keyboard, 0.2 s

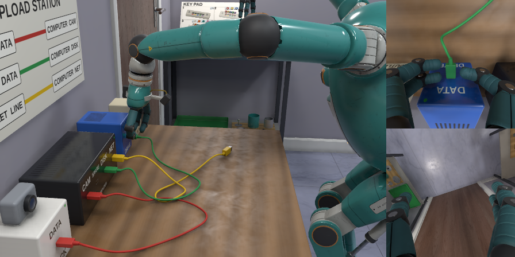R 228 175 1695, 0 100 0, -39 0 -92, 126, tips 0 -75 146, 12 74 147, -12 74 147. L -153 420 983, -13 99 5, -19 2 -98, 26, tips 0 22 129, 12 -21 130, -12 -21 131. Base. Camera 474, 0 38 93, 100 -1 0

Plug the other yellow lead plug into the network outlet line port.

L> d12 r35 s2 l1
